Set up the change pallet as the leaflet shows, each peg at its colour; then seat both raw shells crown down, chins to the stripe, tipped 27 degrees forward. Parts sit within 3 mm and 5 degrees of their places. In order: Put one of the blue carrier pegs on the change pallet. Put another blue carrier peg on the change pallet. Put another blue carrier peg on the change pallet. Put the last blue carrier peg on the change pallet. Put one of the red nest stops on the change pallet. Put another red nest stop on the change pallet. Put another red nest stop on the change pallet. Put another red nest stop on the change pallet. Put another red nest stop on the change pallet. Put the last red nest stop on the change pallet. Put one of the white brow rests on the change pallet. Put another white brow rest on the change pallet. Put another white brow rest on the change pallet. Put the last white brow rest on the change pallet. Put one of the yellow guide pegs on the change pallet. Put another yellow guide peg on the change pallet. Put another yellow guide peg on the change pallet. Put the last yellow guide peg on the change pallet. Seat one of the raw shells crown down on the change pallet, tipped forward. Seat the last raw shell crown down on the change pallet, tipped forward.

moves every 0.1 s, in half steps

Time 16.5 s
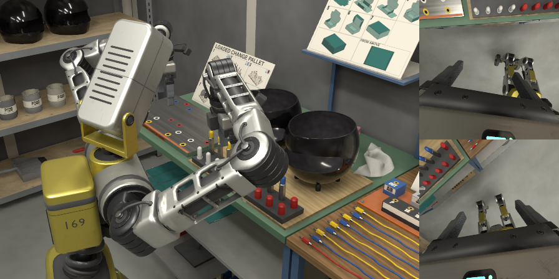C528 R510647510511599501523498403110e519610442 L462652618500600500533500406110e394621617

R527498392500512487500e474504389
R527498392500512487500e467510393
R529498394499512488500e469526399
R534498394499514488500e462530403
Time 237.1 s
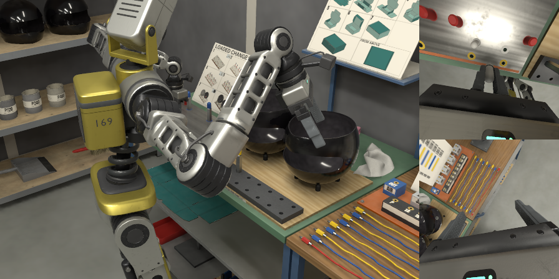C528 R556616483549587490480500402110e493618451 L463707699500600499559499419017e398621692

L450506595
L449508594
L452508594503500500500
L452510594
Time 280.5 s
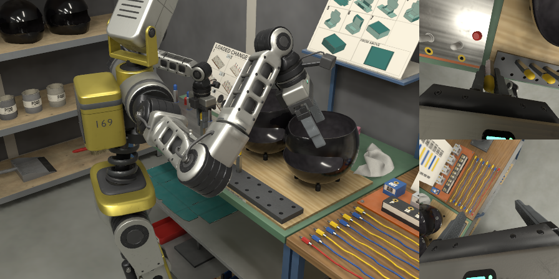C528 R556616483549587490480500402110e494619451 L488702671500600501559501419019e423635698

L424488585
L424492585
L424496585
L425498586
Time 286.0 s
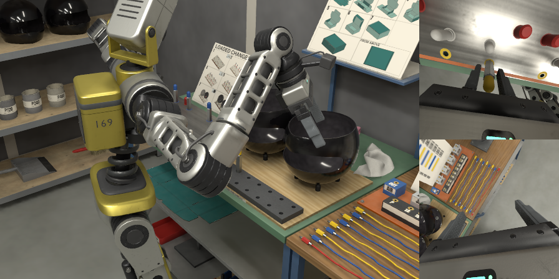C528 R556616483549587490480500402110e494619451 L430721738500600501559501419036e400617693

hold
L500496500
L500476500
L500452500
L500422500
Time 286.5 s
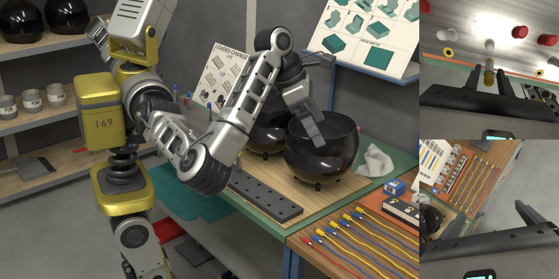C528 R556616483549587490480500402110e494619451 L430715738500600501559501419036e398615692

L502402499e462468474
L503392498
L506392495
L511394489
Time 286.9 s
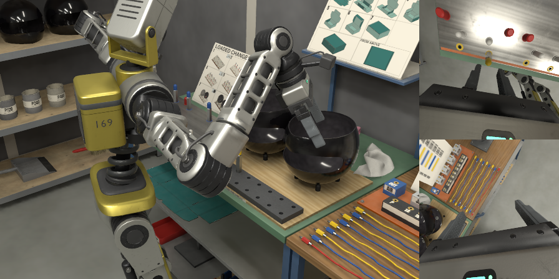C528 R556616483549587490480500402110e494619451 L431693737500600502559501419036e390607686

L521400478499500498500
L538420460500500497500
L554446442
L566474428500500497500
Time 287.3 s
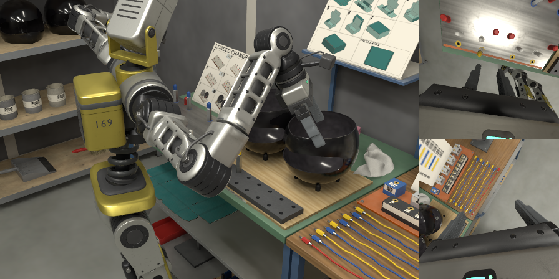C528 R556616483549587490480500402110e494619451 L438676729501600502559501419036e386601681

L572496420
L574510419500500497500
L573516418500502497500
L570518417500502497500
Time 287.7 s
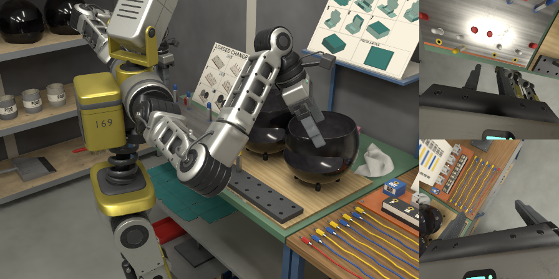C528 R556616483549587490480500402110e494619451 L454677712503600503559501419036e389601683

L570520417500500497500
L571522419
L571524419500500497500
L570524417
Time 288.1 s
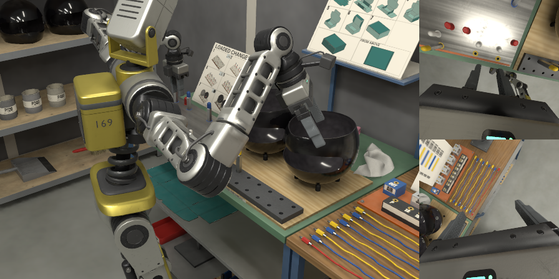C528 R556616483549587490480500402110e494619451 L469681694504600504559501419036e397608690

L570522417500500497500
L570520417502500496500
L568520419
L570522417
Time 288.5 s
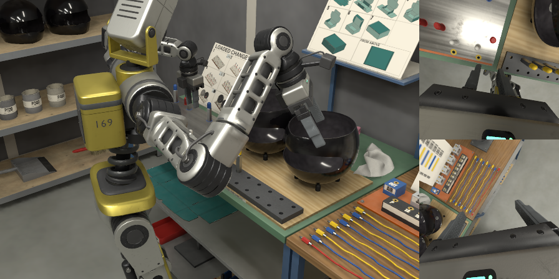C528 R556616483549587490480500402110e494619451 L483686676506600505559501419036e412626697

L571522419502500499500e607596507
L570522417
L568522419502500496500
L565528424
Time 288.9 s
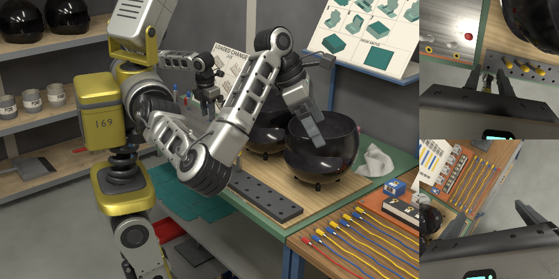C528 R556616483549587490480500402110e494619451 L498691659507600507559501419036e435645696

L559536433500500497500
L538542455
L518540478
L505526493
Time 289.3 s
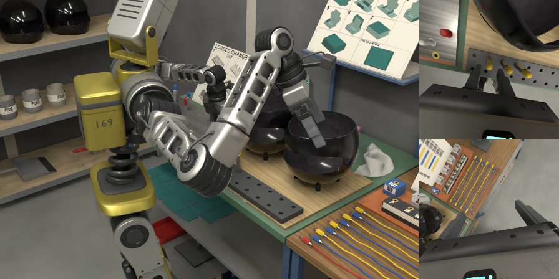C528 R556616483549587490480500402110e494619451 L507699649508599507559501419036e447654691

hold
hold
hold
hold
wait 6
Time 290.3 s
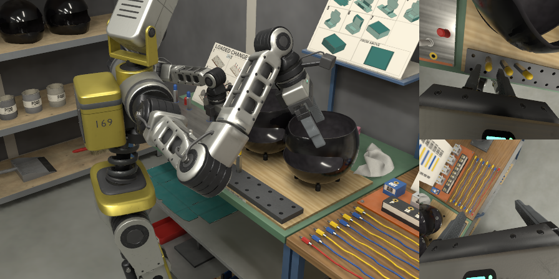C528 R556616483549587490480500402110e494619451 L507700648508599507559501419036e447655691

L500504500
L498526501
L498552501
L498568501
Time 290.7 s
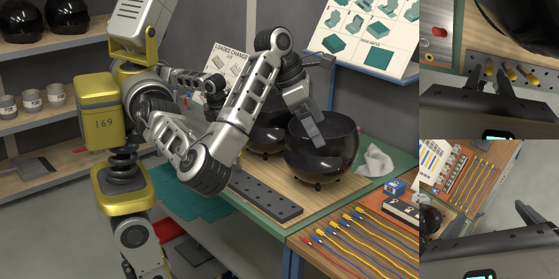C528 R556616483549587490480500402110e494619451 L507707649508599507559501419036e446656690

L498570501
L499556498
L499536498
L500516500
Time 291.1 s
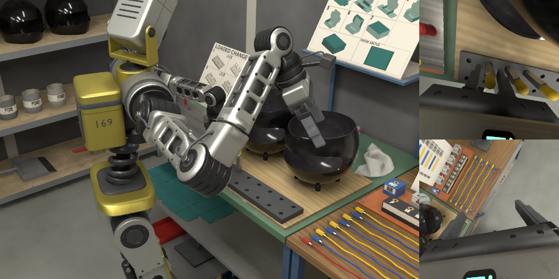C528 R556616483549587490480500402110e494619451 L506718649508599507559501419036e444660688

hold
hold
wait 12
L500500500500500500464
hold
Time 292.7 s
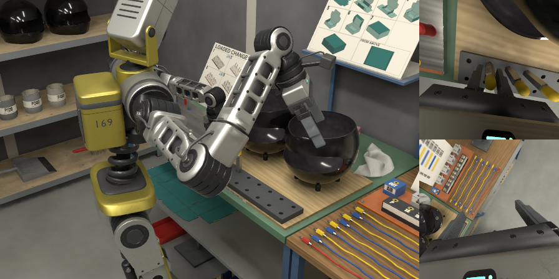C528 R556616483549587490480500402110e494619451 L507718649508599507559500419018e444660688

hold
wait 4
L500496500
L500474500
L498450504
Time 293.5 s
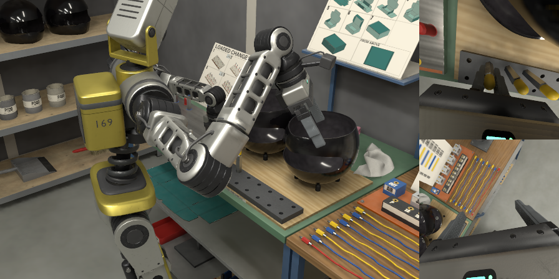C528 R556616483549587490480500402110e494619451 L506717649508599507559500419019e444660689

L487440515
L471442531
L450454552
L433470570
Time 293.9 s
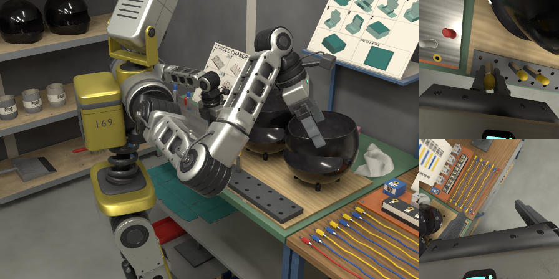C528 R556616483549587490480500402110e494619451 L500704655509599507559500419019e437652694

L423482580
L422490582
L423494580
L425498582
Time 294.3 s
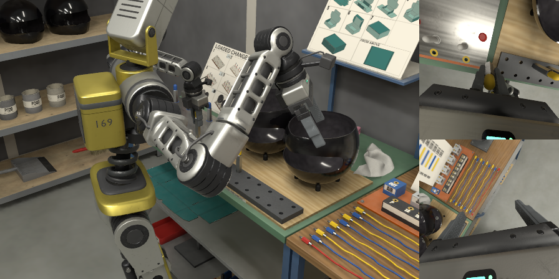C528 R556616483549587490480500402110e494619451 L484701673508599507559500419019e415631698

L423500583
L421502584e435406472
L423508583e451422470
L425514582e462438471
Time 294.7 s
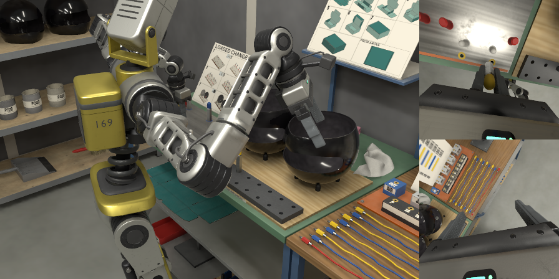C528 R556616483549587490480500402110e494619451 L468702690509599506559500419019e401611692

L426526578e480456480
L436534571
L456544547
L476544524
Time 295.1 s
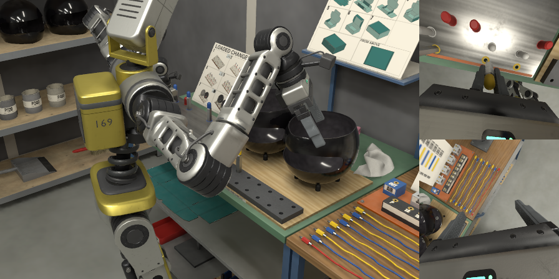C528 R556616483549587490480500402110e494619451 L455709705509599506559500419019e399605690

L492528506
L498508501
hold
hold
L500500500
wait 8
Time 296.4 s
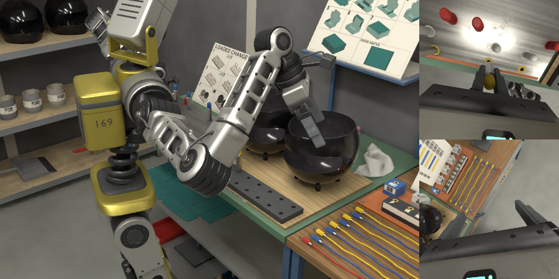C528 R556616483549587490480500402110e494619451 L454713706508599507559500419019e400607691

L501506502
L501514502
L501520502
L500522500
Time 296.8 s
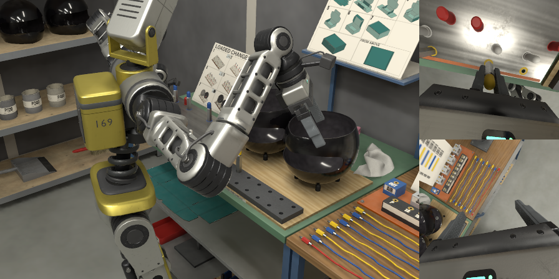C528 R556616483549587490480500402110e494619451 L454716706508599506559500419019e400609692

L500524500
L500524500502500499500
L501516502
hold
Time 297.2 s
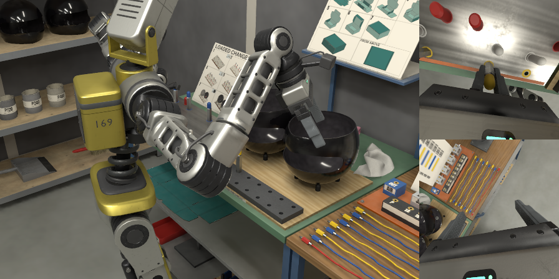C528 R556616483549587490480500402110e494619451 L454720706509599507559501419019e402612693

L500504500
hold
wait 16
L500504500500500500517
hold
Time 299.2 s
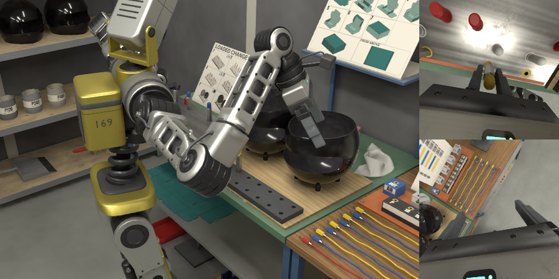C528 R556616483549587490480500402110e494619451 L454720706509599507559501419036e402612693

hold
hold
hold
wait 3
L500478500
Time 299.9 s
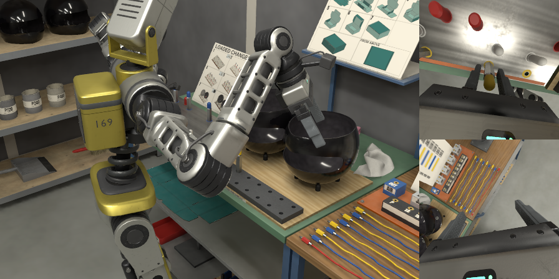C528 R556616483549587490480500402110e494619451 L454720706508599507559501419036e402612693

L500450500
L500422500
L502404499
L505394496
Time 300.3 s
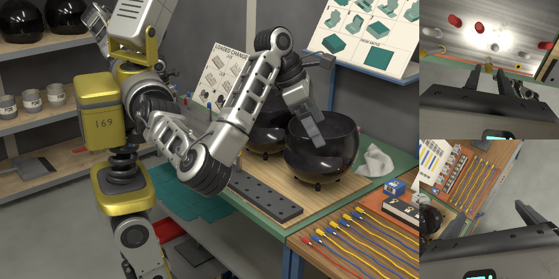C528 R556616483549587490480500402110e494619451 L454705706509599507559501419036e397602688

L508392494e465456462
L514396489
L524402479
L540424461498500501500
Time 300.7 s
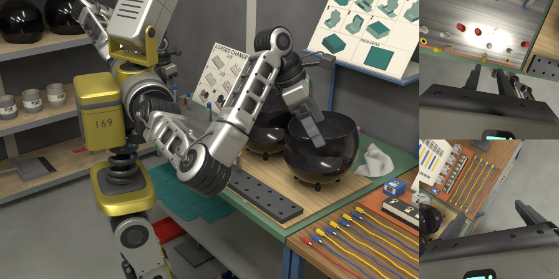C528 R556616483549587490480500402110e494619451 L458681702509599507559501419036e391594681

L557450443
L567478430497500502500
L572498423
L574512419498500501500
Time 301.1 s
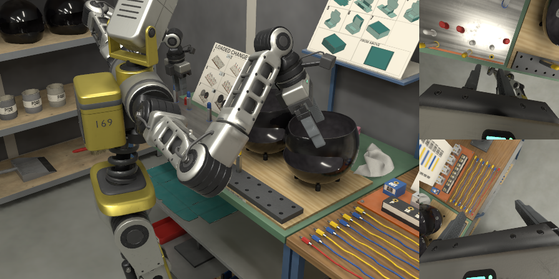C528 R556616483549587490480500402110e494619451 L472677687507600506559501419036e397599687

L572518420498500501500
L564520427497500502500
L559518433e585664530
L559520433498500501500e599650509
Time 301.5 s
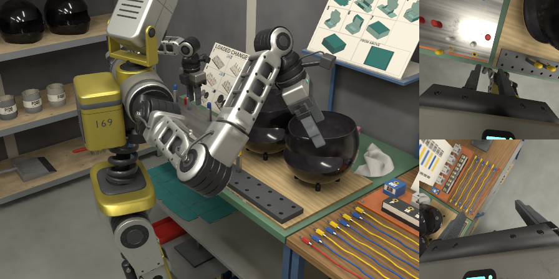C528 R556616483549587490480500402110e494619451 L485680672506600505559500419036e414629698

L565520424498500501500e616626493
L570522417e622590483
L571522416498500501500e619550480
L569522416497500502500e614520477
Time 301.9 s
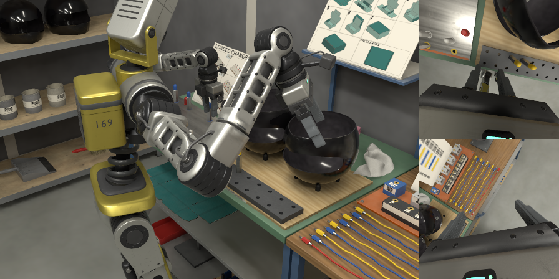C528 R556616483549587490480500402110e494619451 L500685654504600504559501419036e439649695

L567522417497502502500e607504475
L567522417497502502500e603494470
L567522417497500502500e600492462
L564526419497500502500e589498455
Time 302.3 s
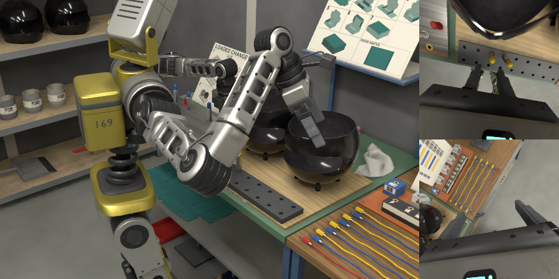C528 R556616483549587490480500402110e494619451 L514690636501600503559501419036e462649688

L559534426497500502500e576512448
L546540441e551520455
L527544466
L510536487497500500500
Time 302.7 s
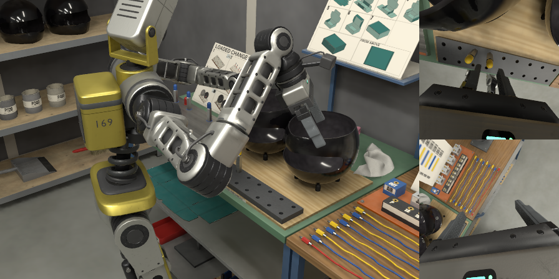C528 R556616483549587490480500402110e494619451 L522698626500600502559501419036e474652678

hold
L500504500
hold
hold
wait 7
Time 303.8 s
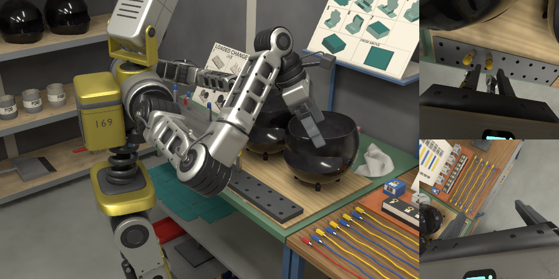C528 R556616483549587490480500402110e494619451 L522700626500600501559500419036e473653678

L501526502
L500554503
L498570501
L500570500
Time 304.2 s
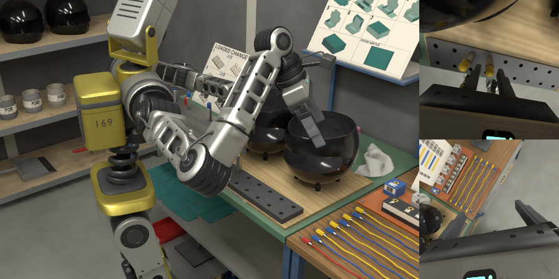C528 R556616483549587490480500402110e494619451 L522709626500600501559501419036e472657677

L500556500
L500536500
L500516500
hold
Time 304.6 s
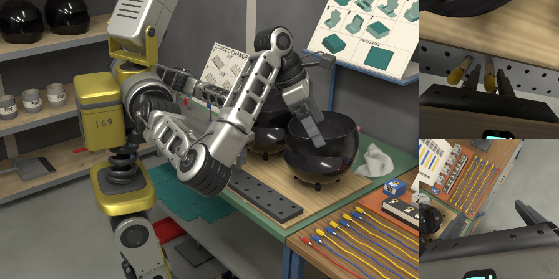C528 R556616483549587490480500402110e494619451 L522718626500600501559501419036e470660676

hold
hold
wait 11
L500500500500500500464
hold
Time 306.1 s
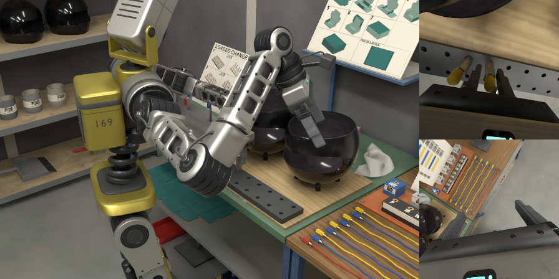C528 R556616483549587490480500402110e494619451 L522718626500600501559500419020e470660676

hold
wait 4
L500496500
L500474500
L500448500
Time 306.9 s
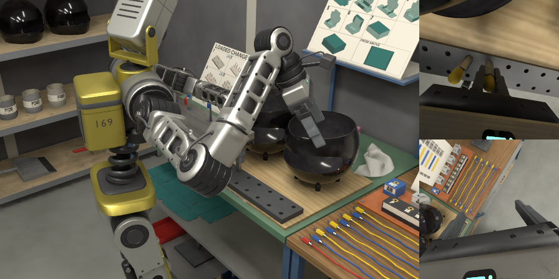C528 R556616483549587490480500402110e494619451 L522716626500600500559500419019e470659676

L498422501e513466513
L495406504
L487400513
L477404523
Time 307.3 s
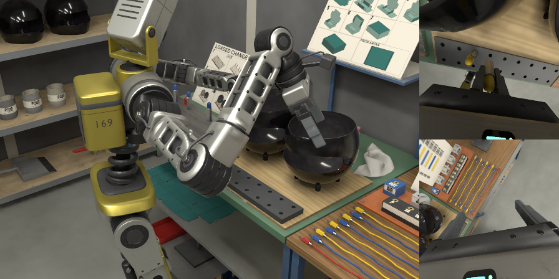C528 R556616483549587490480500402110e494619451 L521697627501600501559500419019e472652680

L461420541e472440545
L446442558e448444554
L435470569e421464555
L428492574
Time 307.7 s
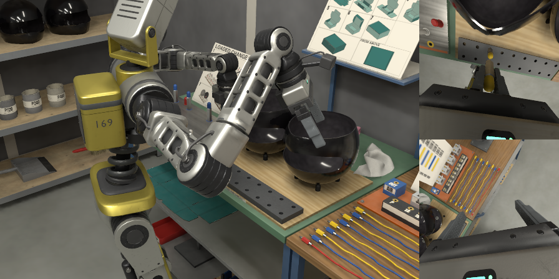C528 R556616483549587490480500402110e494619451 L511684639501600501559500419019e462642690

L426510578
L428522577
L430528576
L431532574
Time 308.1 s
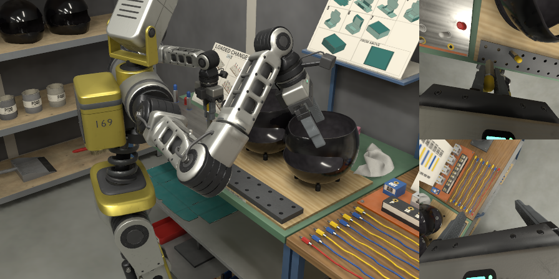C528 R556616483549587490480500402110e494619451 L495688655500600500559500419019e437637698

L431536574
L433540573
L434544572
L437550569
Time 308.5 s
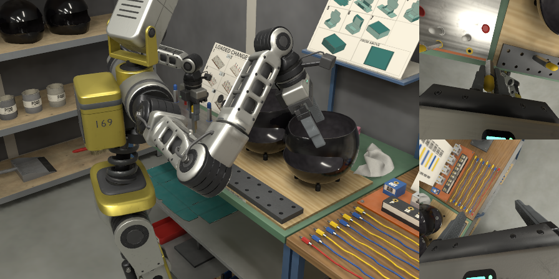C528 R556616483549587490480500402110e494619451 L481696671500600500559500419019e415628698

L441558564
L449564555
L467560536
L484548518
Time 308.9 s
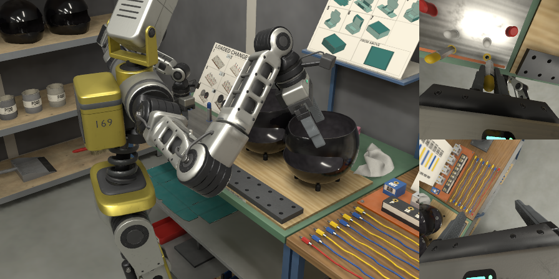C528 R556616483549587490480500402110e494619451 L471710682500600500559500419019e407623696

L494526505
L498508501
hold
hold
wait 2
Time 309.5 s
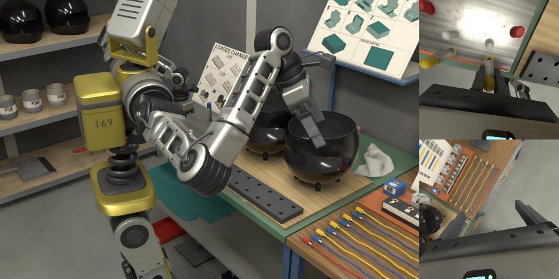C528 R556616483549587490480500402110e494619451 L470713683500600500559500419019e408623696

hold
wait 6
L500506500
L500514500
L500520500
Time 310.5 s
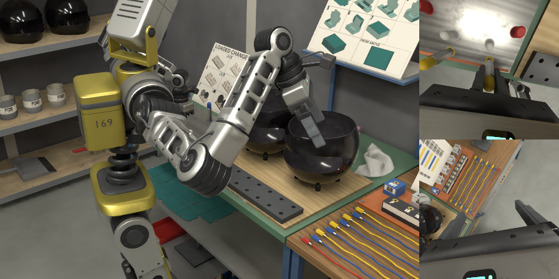C528 R556616483549587490480500402110e494619451 L470715683500600500559500419019e408624696

L500520500
L501524502
L500526500
L500518500
